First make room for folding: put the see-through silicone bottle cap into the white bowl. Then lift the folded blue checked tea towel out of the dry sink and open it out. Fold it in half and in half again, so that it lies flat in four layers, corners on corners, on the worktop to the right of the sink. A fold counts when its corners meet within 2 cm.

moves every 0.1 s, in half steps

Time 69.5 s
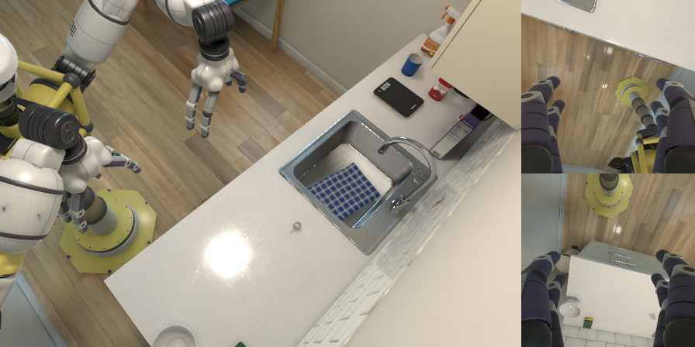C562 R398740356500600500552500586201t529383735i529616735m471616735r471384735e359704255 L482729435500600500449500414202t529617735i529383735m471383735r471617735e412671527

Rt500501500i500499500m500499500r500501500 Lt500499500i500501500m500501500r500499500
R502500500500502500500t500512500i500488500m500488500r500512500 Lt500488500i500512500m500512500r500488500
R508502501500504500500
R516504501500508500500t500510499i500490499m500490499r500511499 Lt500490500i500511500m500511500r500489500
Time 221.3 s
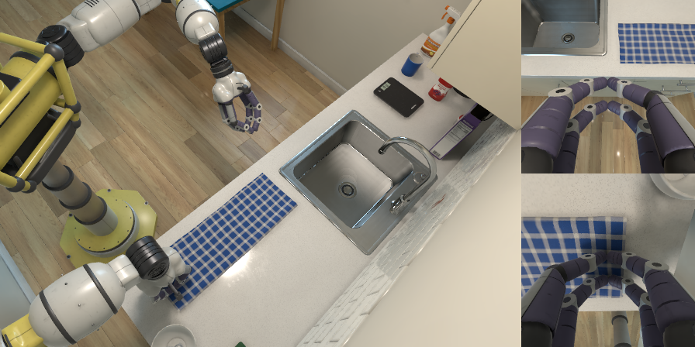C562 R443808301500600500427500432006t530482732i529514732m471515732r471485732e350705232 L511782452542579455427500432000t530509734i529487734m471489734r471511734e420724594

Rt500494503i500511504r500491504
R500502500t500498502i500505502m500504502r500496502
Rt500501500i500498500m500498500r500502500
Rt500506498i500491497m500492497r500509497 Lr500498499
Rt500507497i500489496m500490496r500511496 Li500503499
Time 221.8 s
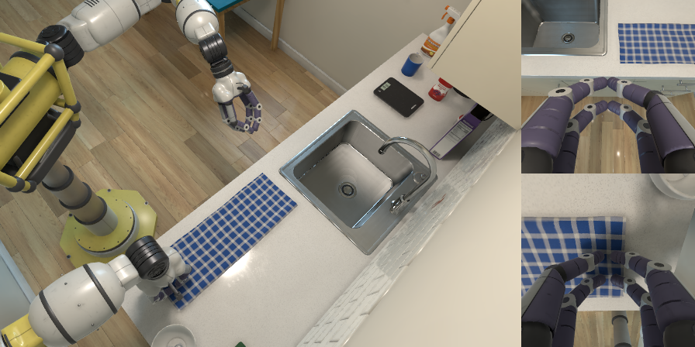C562 R444807301500600500427500432009t530481734i529516733m471516733r471484733e350705231 L511782452542579455427500432000t530509734i529487734m471489734r471511734e420724594

Rt500504499i500494499m500495499r500506498
Rt500500501i500500501m500500501r500500501
Rt500498501i500503502m500502501r500498501
Rm500502501r500498501 Lr500497499
R500500500t500499501i500503501r500498501
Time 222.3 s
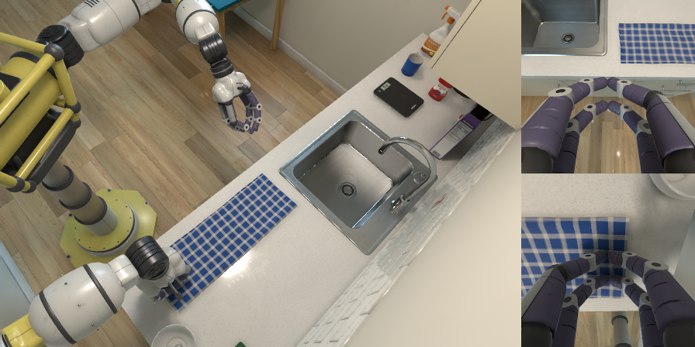C562 R444808301500600500427500432002t530484733i529512732m471513732r471487732e350705231 L511782452542579455427500432000t530509734i529487734m471489734r471512734e420724594

R500496500t500499501i500503501m500502501
R498492500502500500500m500502501r500498501
R498488500502500498500i500502501r500498501
R500488498502500498500t500491501i500511502m500511502r500489502
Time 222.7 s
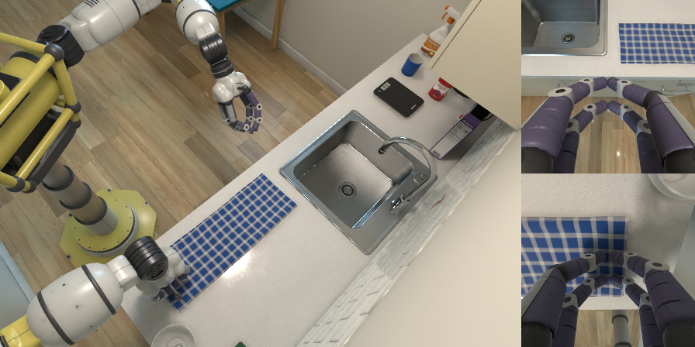C562 R443806301501600500427501432005t530483734i529514733m471515733r471486733e349704231 L511782452542579455427500432000t530509734i529487734m471489734r471512734e420724594

R500490500t500483501i500519501m500519501r500481501
hold
Ri500510500
R500500500
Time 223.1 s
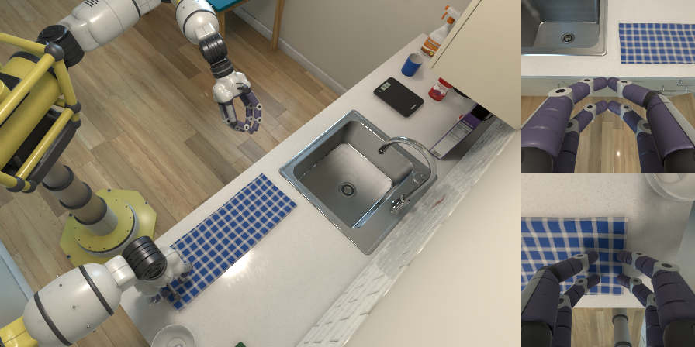C562 R443805301501600501427501432040t530467735i529532734m471533734r471468734e349704231 L511782452542579455427500432000t530509734i529487734m471489734r471512734e420724594

hold
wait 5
R500502500
R500506500
R500512500
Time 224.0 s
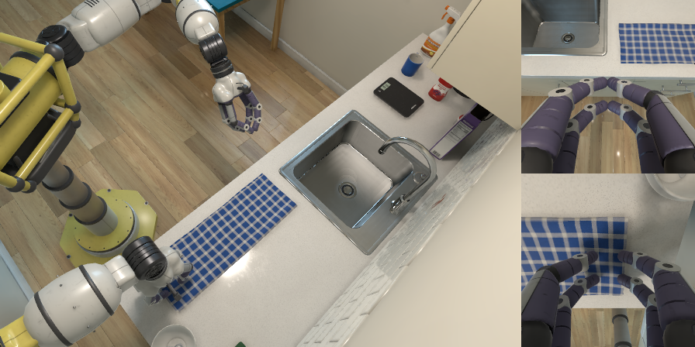C562 R443805301501600501427501432041t530466735i529533734m471534734r471467734e349704231 L511782452542579455427500432000t530509734i529487734m471489734r471512734e420724594

R500514500
R500514500
R500510500
Rm500500501
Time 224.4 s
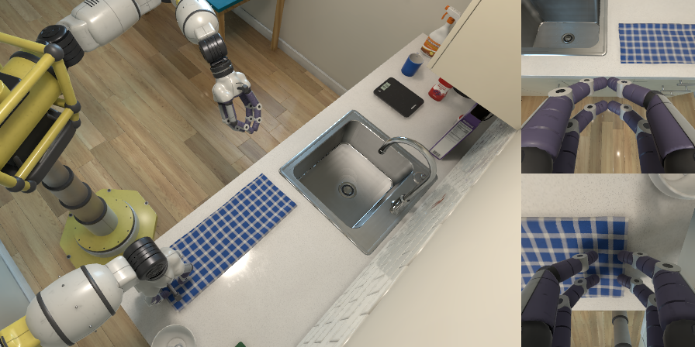C562 R443807301501600500427501432041t530466735i529533734m471533734r471467734e349705231 L511782452542579455427500432000t530509734i529487734m471489734r471512734e420724594

hold
hold
Rt500502500r500501500
Rt500503499i500497500m500497500r500503499
Rt500509497i500488497m500488497r500513496
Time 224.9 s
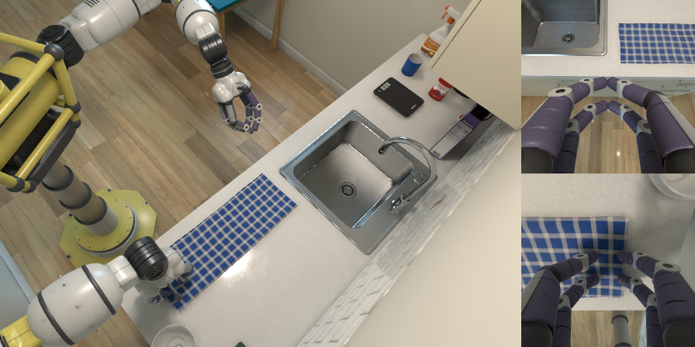C562 R443807301501600500427500432039t530468735i529533734m471533734r471467734e350705231 L511782452542579455427500432000t530509734i529487734m471489734r471512734e420724594

Rt500515495i500479493m500479493r500522493
Rt500514496i500481494m500481494r500519494
Rt500506499i500492498m500492498r500508498
Rt500500501i500501502m500501502r500499502
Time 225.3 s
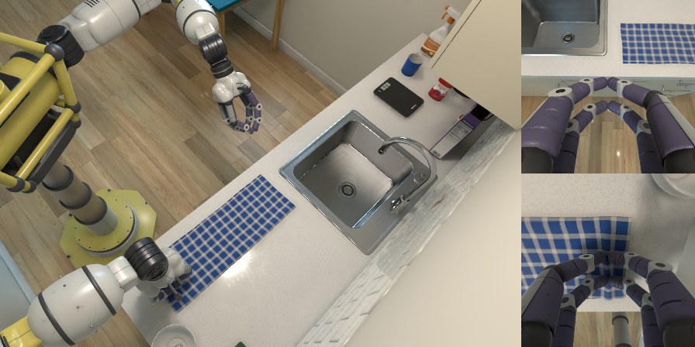C562 R443808301501600501427501432004t530483730i529513728m471513728r471488728e350706231 L511782452542579455427500432000t530509734i529487734m471489734r471512734e420724594

Rt500498503i500505504m500505504r500495504
Rt500497502i500506503m500506503r500495503
Rt500495503i500507503m500507503r500493503
Rt500490503i500511503m500511503r500489503
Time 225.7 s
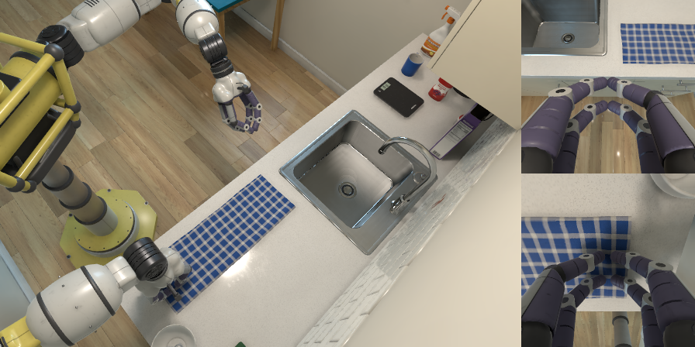C562 R443808301501600501427502432011t530481732i529518732m471518731r471482732e349706230 L511782452542579455427500432000t530509734i529487734m471489734r471512734e420724594

R500504498t500488503i500512503m500512503r500488503
Rt500489502i500512503m500512503r500489502
Rt500491501i500511502m500511502r500490501
Rt500496500i500509502m500511502r500491501
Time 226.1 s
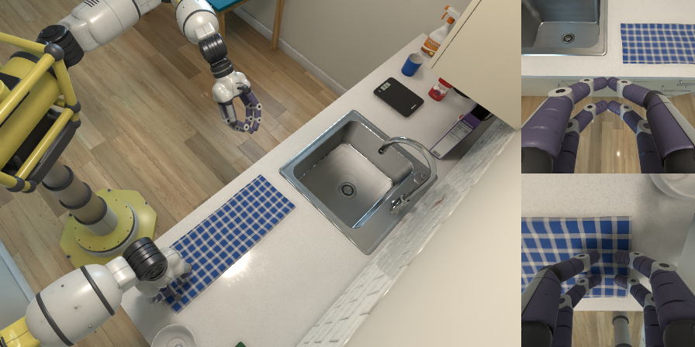C562 R443808301502600501427502432030t530471734i529526733m471526733r471471734e349705230 L511782452542579455427500432000t530509734i529487734m471489734r471512734e420724594

Ri500510502m500510502r500496501
Rt500498501i500505502m500506502r500497501
Rt500509498i500489498m500489498r500512497
Rt500521493i500472490m500472490r500529489
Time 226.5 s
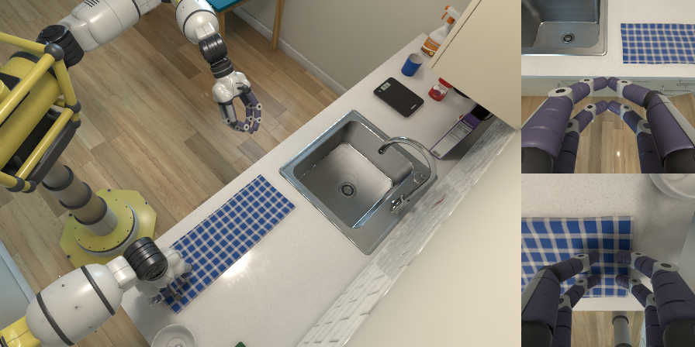C562 R443807301501600500427501432031t530471734i529527733m471528733r471471734e349705230 L511782452542579455427500432000t530509734i529487734m471489734r471512734e420724594

Rt500530487i500458481m500458481r500542481
R500504500t500520492i500472488m500472488r500528488
Rt500510497i500486495m500485495r500515495
Rt500507498i500490497m500488497r500512497
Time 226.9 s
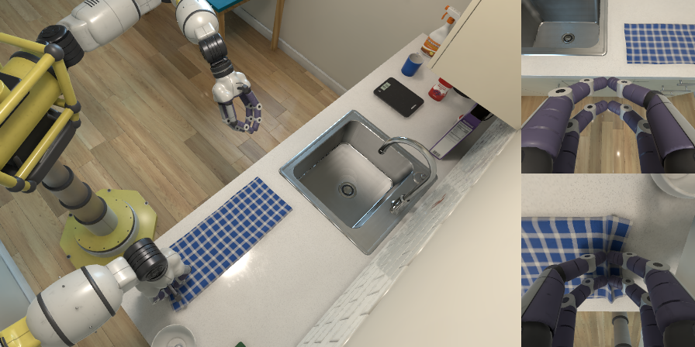C562 R443808301501600501427501432000t530485730i529510728m471512729r471487729e349706230 L511782452542579455427500432000t530509734i529487734m471489734r471512734e420724594

Rt500502500i500497500m500495500r500505500
Rt500493502i500510503m500508503r500493503
Rt500488504i500517506m500515505r500486505
Rt500488504i500518506m500517505r500485505
Rt500491503i500513504m500516504r500487504
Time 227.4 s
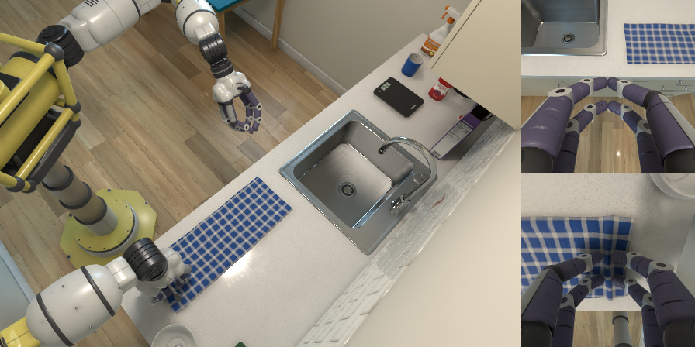C562 R443808301501600501427502432022t530474734i529522733m471522733r471477733e349706230 L511782452542579455427500432000t530509734i529487734m471489734r471512734e420724594

Rt500495501i500510502m500512503r500491502
Rt500499500i500508502m500510503r500493502
Rt500501500i500507502m500509503r500493502
Ri500507502m500509503
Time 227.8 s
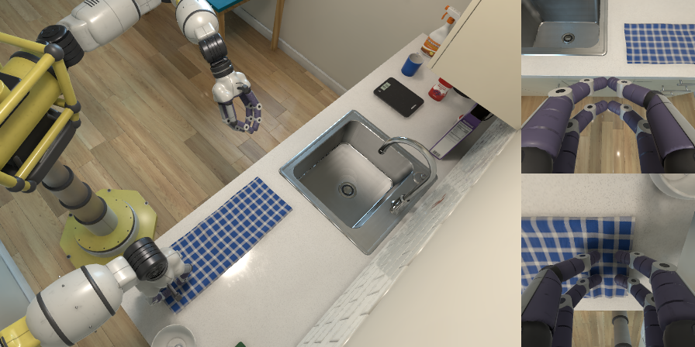C562 R443807301501600501427501432029t530472734i529527734m471527734r471472734e349705230 L511782452542579455427500432000t530509734i529487734m471489734r471512734e420724594

Rm500509503
Ri500506502
Rr500497501
hold
Ri500504502r500498500
hold
R498508498m500508503r500499500
R498506498m500508503
R498500498i500503502r500500501e496494499
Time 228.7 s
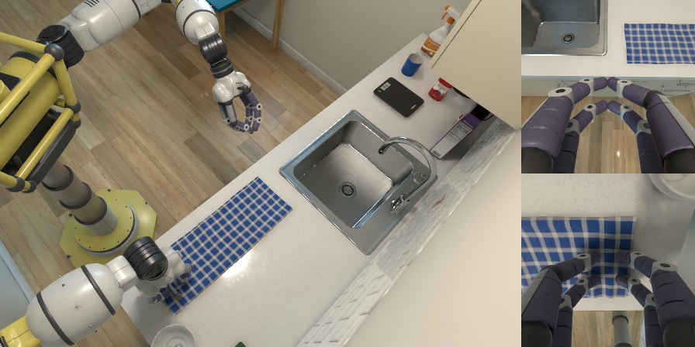C562 R443807301501600500427501432031t530472735i529530735m471529735r471470735e349705231 L511782452542579455427500432000t530509734i529487734m471489734r471512734e420724594

R500494498e494490499
R500488500m500504502r500502500
R500486500i500498499m500501500
R498486498t500493500i500503498m500502498r500495499
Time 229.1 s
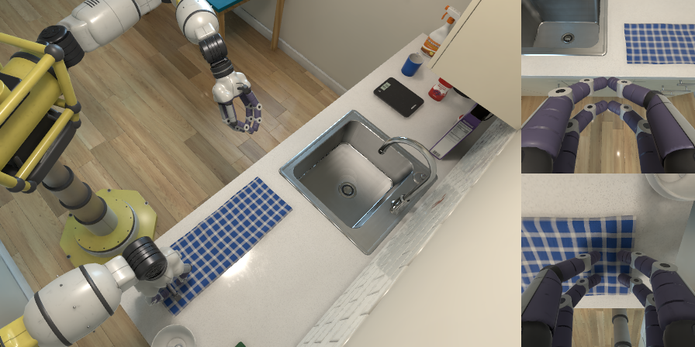C562 R443805301501600501427501432034t530472735i529532736m471535737r471471735e349703231 L511782452542579455427500432000t530509734i529487734m471489734r471512734e420725594

R495492497m500500498
R495496497m500500498
R495500495
R495500495
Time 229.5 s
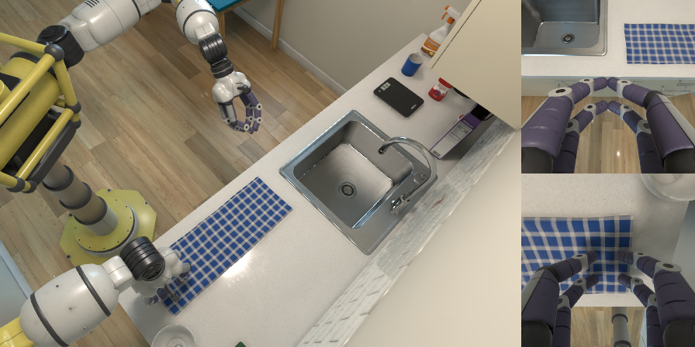C562 R442804300501600501427501432043t530465735i529535735m471535735r471465735e347703230 L511782452542579455427500432000t530509734i529487734m471489734r471512734e420725594

R495500493
R495500495
R495500495
hold
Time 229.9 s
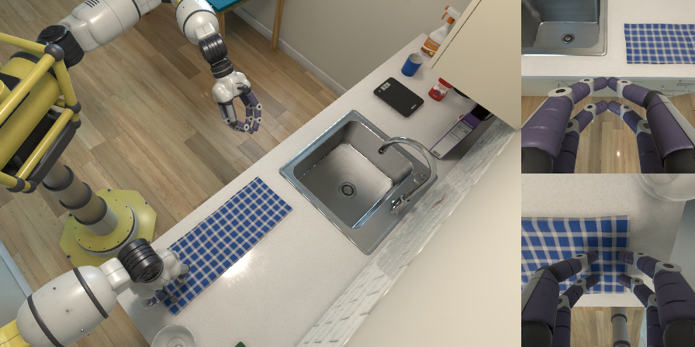C562 R441804299501600501427501432044t530465735i529535735m471535734r471465735e346703229 L511782452542579455427500432000t530509734i529487734m471489734r471512734e420725594

hold
hold
R498504498
R495508495
R493514495
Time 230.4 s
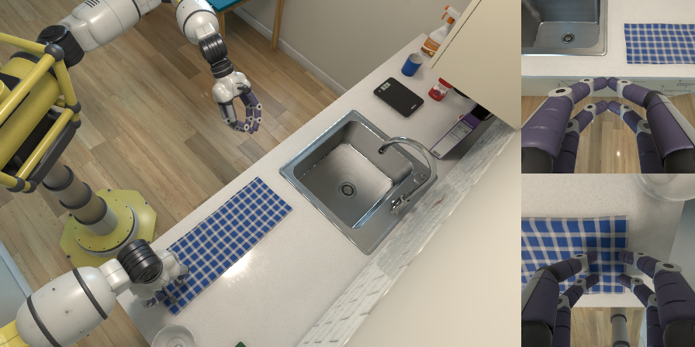C562 R440805298501600501427501432044t530465735i529535735m471535734r471465735e346704229 L511782452542579455427500432000t530509734i529487734m471489734r471512734e420725594

R495516495
R496514499
R498510500
hold
